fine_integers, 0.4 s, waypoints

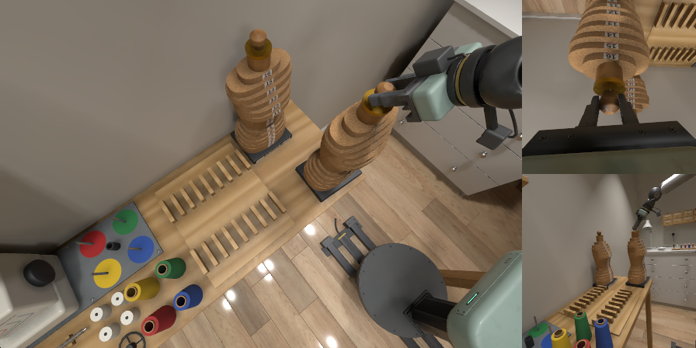R 597 113 403, 61 1 -79, -10 99 -7, 32. Base. Camera 505 450 756, 28 -19 -94, -61 -79 -2
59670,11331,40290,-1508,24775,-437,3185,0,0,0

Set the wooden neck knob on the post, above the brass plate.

59593,11315,40043,4285,24633,-2328,0,7,2,0
